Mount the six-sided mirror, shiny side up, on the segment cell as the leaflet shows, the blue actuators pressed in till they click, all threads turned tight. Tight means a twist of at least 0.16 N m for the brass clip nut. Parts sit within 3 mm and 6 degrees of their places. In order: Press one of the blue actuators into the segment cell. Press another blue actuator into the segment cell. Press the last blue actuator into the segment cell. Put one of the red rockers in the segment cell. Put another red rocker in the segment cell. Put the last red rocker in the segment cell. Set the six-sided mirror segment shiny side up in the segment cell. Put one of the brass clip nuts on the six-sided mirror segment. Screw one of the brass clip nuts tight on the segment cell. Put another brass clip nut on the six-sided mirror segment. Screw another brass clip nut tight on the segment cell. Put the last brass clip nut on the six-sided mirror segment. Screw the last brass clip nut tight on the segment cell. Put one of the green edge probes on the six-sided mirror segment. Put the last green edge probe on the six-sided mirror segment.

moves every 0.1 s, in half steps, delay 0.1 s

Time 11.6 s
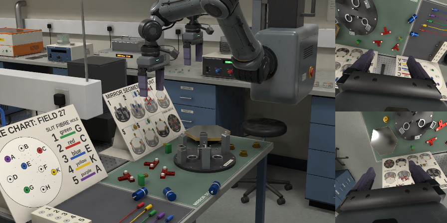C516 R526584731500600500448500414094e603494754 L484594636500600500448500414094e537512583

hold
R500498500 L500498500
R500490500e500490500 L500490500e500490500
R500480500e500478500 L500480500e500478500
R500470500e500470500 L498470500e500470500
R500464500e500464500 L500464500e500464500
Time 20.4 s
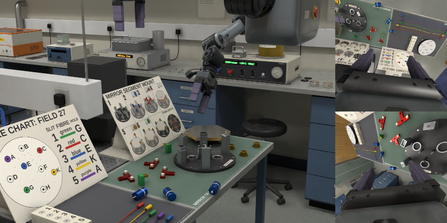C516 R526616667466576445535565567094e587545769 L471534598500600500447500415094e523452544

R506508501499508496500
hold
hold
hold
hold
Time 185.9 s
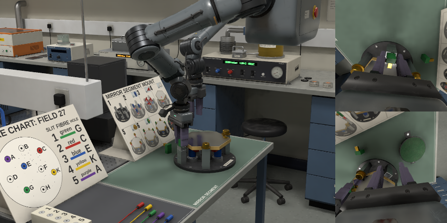C516 R527640717500600500567500574044e569532763 L510651663500600500454500589033e479546607

R414498447501510502500
R416502447500508502500
R425510453500508500500
R437518460500508500500
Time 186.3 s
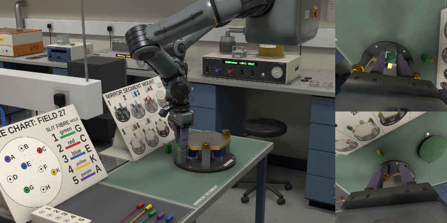C516 R506640704500600500573500569044e556535748 L510651663500600500454500589033e479546607

R457532471
R473546483500502502500
R487560493
R497564497
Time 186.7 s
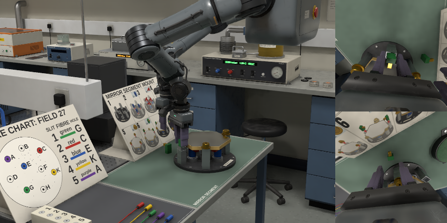C516 R497648698500600499575500566044e549540736 L510651663500600500454500589033e479546607

R500554500
R500536500
R500518502
hold
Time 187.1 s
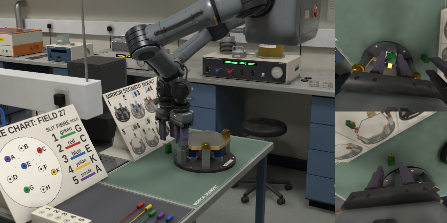C516 R497658698500600499575500566044e550547730 L510651663500600500454500589033e479546607

hold
hold
hold
R500510500500502500500 L499480498500502500500
R500520500 L497460493500506500500
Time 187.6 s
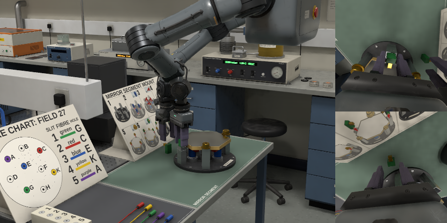C516 R497659699500600500575501566044e550547730 L511651663500600500454500589033e479546606

R500534500500502500500 L490450481500520500500
R500544502 L482450465500540500500
R500540500500502500500 L472464444500562500500
R500526500500502500460 L464482426500580500500e484454430
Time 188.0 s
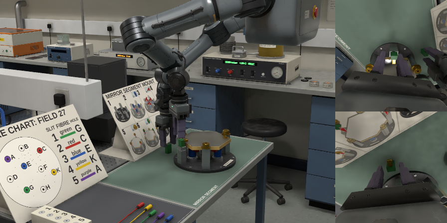C516 R497667699500600500576500565044e550551725 L507640657500600501476499597033e476539601

R498512500502502500460 L460496418500590500500e489456425
R500504500502500500460 L458502416498596500500
R500500500500500500500 L459504412498600500500
L457506412500600500500
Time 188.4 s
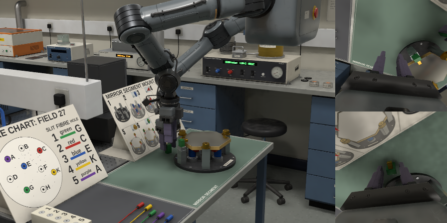C516 R497669699500600500576500565039e550554722 L499640639500600500543500590033e473529585

R500500500500500500468 L457508412500598500500
L458506416500594500500
L466506434500578500500
L477504451500556500500e521500445
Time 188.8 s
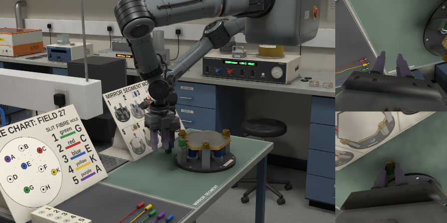C516 R497669699500600500576500564023e550554723 L490641620500600500592500540033e476523567

Re497494497 L487502476500528500500e517508465
R500496500
R500478500 L500500502500502500500
R500456500
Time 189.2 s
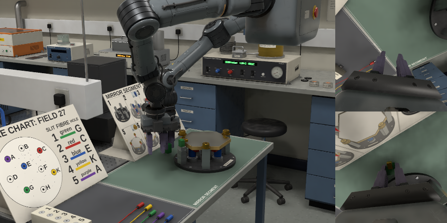C516 R497668699500600500576500564023e550553722 L487642616500600500597500522033e479524559

R500428502
R500406500
R500398500500498498500
R504402501499492498500
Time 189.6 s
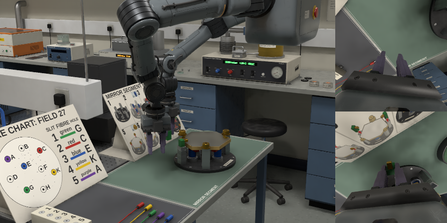C516 R497651699499600500576500565023e549544732 L487642616500600500598500522033e479524559

R512420501498476500500
R524440502500458500500
R537464501500438498500e504454528
R545484502500420498500
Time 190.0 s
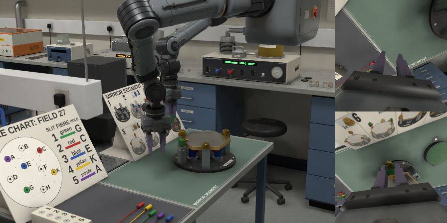C516 R500636699499600500564500577023e550533741 L487642616500600500598500522033e479524559

R548496505500408500500
R552498504500404500500
R552500504500402500500
R553500502499402498500
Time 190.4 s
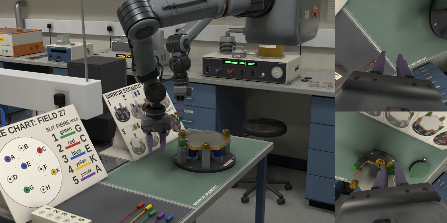C516 R512634700499600500493500600023e552525746 L487642616500600500598500522033e479524559

R552500504500404498500e504464511
R552500504500404500500e505470512
R555500503500402500500e514488520
R552500504498404500500e521502525
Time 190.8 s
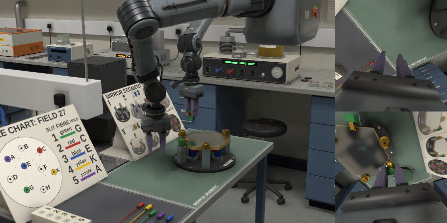C516 R524634701500600500427500568023e553518749 L487642616500600500598500522033e479524559

R546508505498414500500e520512521
R538518503500428500500e510510511
R529534501500448500500e506528501
R516546500500468500500e510546502
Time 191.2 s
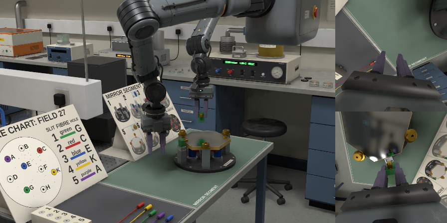C516 R533637701500600500401500515023e556519754 L487642616500600500598500522033e479524559

R510546500500484500500e508544500
R504536501
R500518502
R498506500
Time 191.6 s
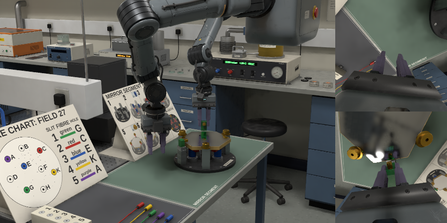C516 R535646702500600500400500504023e558528753 L487642616500600500598500522033e479524559

hold
hold
R500500498
R499504496
R499510496
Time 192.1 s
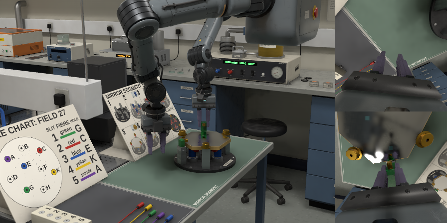C516 R535646701500600500400500504023e558528753 L487642616500600500598500522033e479524559

R499514498e506522499
R500516498e512530503
R502516500e510524502
R502520500e506520499
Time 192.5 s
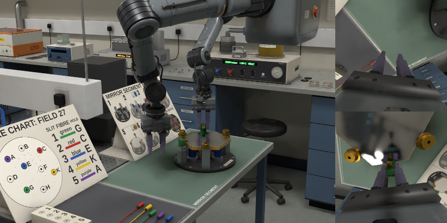C516 R534648701500600500400500504023e559532753 L487641616500600500598500522033e479524559

R502522500
hold
hold
R502518499
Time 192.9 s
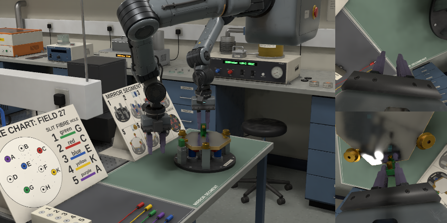C516 R534648701500600499400500504023e560533754 L487642616500600500598500522033e479524560

R502510499
R502500499
R502490499
R500482500
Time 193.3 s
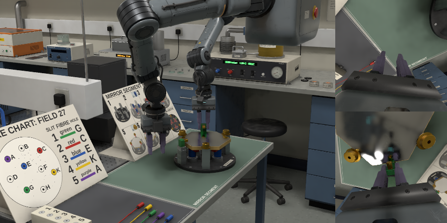C516 R535648701500600500400500504023e559533754 L487642616500600500598500522033e479524559

R498484500
R500492500
hold
hold
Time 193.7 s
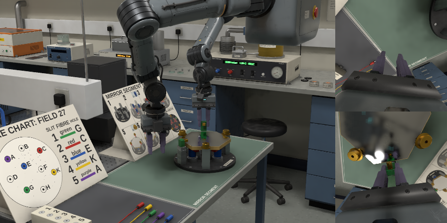C516 R535645701500600500400500504023e559531754 L487641616500600500598500522033e479524559

hold
R500502500
R500506502
R501510502
R502512500
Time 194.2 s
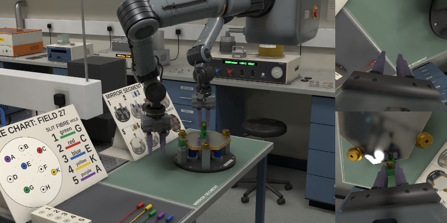C516 R534646701500600500400500504023e560531754 L487641616500600500598500522033e479524559

R500514500
R500514500
R500514500
R500518500
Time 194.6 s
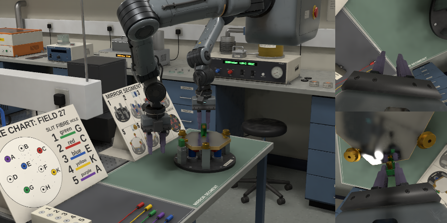C516 R535648701500600500400500504023e560533754 L487641616500600500598500522033e479524559

R500522500
R500524498
hold
hold
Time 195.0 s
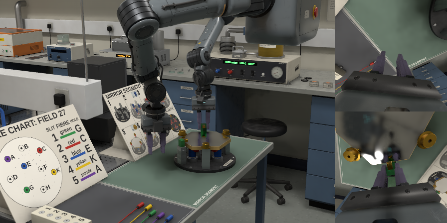C516 R535648701500600500400500504023e560533754 L487642616500600500598500522033e479524560

hold
R500518498
R501510496
R501500496
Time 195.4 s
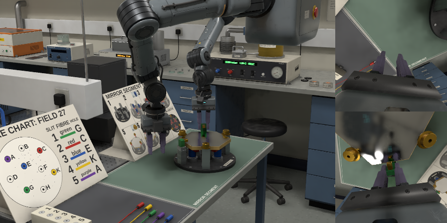C516 R535648701500600500400500504023e560533754 L487642616500600500598500522033e479524559

R500488498
R500482500
R500484500
hold
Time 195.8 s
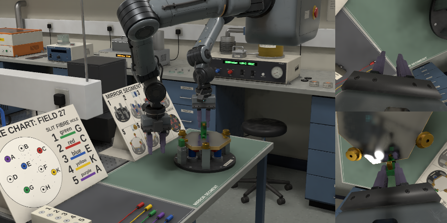C516 R535646701500600500400500504023e560532754 L487641616500600500598500522033e479524559

R500498500
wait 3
R500502500
R500506500
R500510500
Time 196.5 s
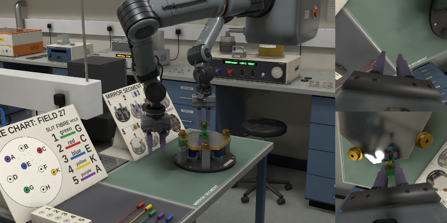C516 R535646701500600500400500504023e560531755 L487641616500600500598500522033e479524559

R500514500
R500514500
R500514498
R500514500
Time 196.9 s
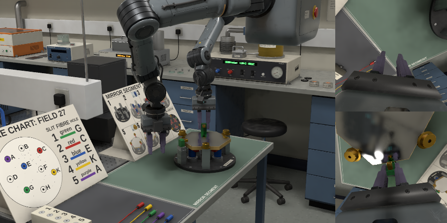C516 R535648701500600500400500504023e560533754 L487641616500600500598500522033e479524559

R500520500
R500522500
R500524500502502500500
hold
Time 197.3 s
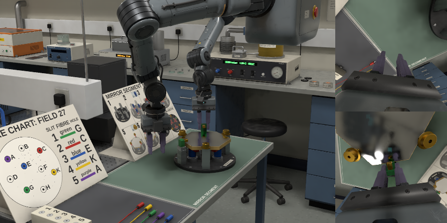C516 R535649701500600499400500504023e560533754 L487642616500600500598500522033e479524560

R500524498
hold
hold
R501516496
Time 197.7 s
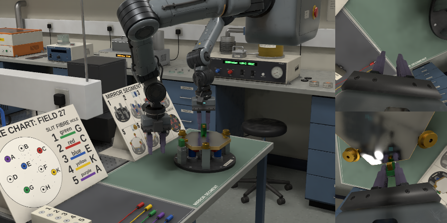C516 R535649701500600500400500505023e560533754 L487642616500600500598500522033e479524560

R501510496
R501498496
R501488496
R500482498
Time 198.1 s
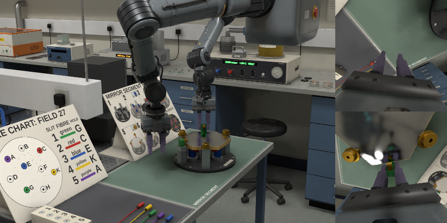C516 R535649701500600500400500505023e560533754 L487642616500600500598500522033e479524559

R500484502
R500492500
hold
hold
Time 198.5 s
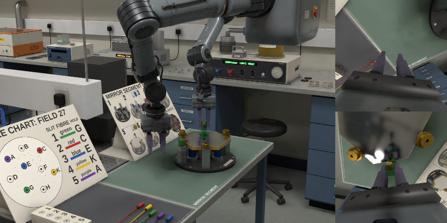C516 R535646701500600500400500505023e560531754 L487641616500600500598500522033e479524559

hold
R500502502504500501500
R499506504510498500500
R500508502515498499500
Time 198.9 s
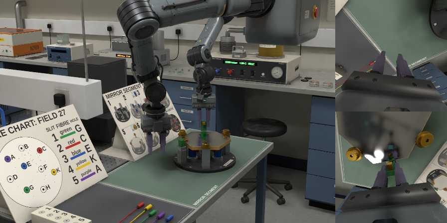C516 R535646701500600502400500505023e559531754 L487641616500600500598500522033e479524559

R500510502515500499500
R500508502511500498500
hold
R500502502
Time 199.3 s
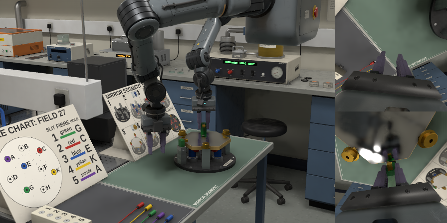C516 R534648702501599511400500504023e555533748 L487641616500600500598500522033e479524559

hold
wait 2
R500502500
R500504500
R500508498
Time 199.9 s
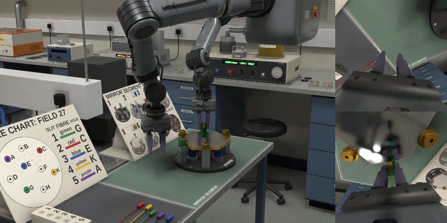C516 R534648702501599511400500504023e555533748 L487641616500600500598500522033e479524559

R500512498
R500514500
R500514500
R500510500
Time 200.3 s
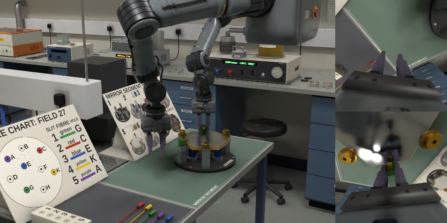C516 R535651702501599511400500504023e555535747 L487641616500600500598500522033e479524559

R500506500
hold
hold
hold
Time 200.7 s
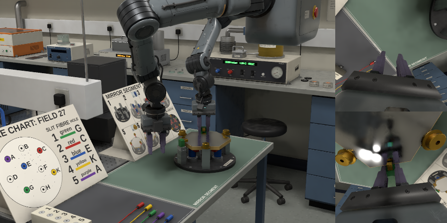C516 R535652702501599511400500504023e555536747 L487642616500600500598500522033e479524559

R500500500500500500510
hold
hold
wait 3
R500492500
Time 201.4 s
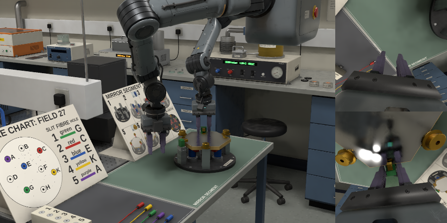C516 R535652702501599511400500504033e555536747 L487642616500600500598500522033e479524559

R500478500
R502460500 L500500500500500500540
R506444499 L500500500500500500540
R520436503 L500500500500500500540
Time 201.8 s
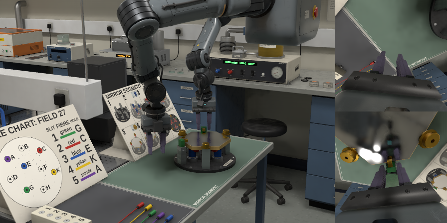C516 R535647702501599511400500504033e555533748 L487642616500600500598500522033e479524559

R540440503 L500500500500500500540
R561448504500500500540 L500500500500500500540
R577454504500500500540 L500500500500500500529
R587458504500500500540
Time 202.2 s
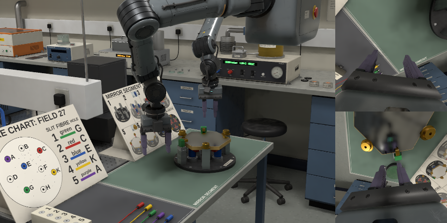C516 R543634702500599511400500504033e558525754 L487642616500600500598500522077e479524559

R593460506500500498540
R595462506500500498540e514478518
R595462506500500498540e511480515
R583466505500500500531
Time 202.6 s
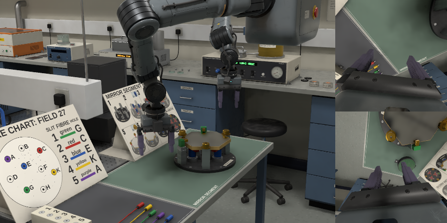C516 R563625703500599511400500504063e562520760 L487641616500600500598500522094e479524559

R563474503
R537484501
R514494501
hold
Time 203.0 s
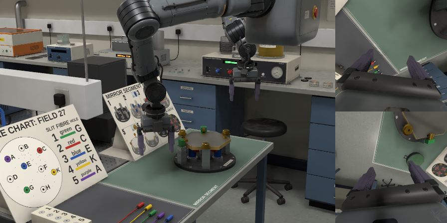C516 R577619704500599511400499504092e564519761 L487641616500600500598500522094e479524559

hold
hold
hold
hold
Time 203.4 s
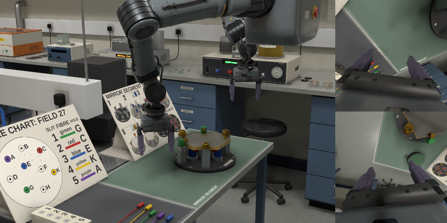C516 R577619704500599511400500504094e564519761 L487641616500600500598500522094e479524559

hold
hold
hold
hold
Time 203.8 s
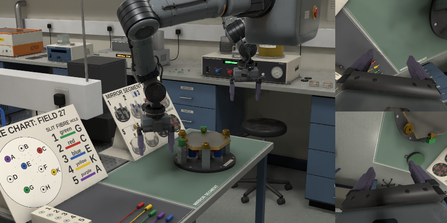C516 R577619704500599511400500504094e564519761 L487641616500600500598500522094e479524559

done
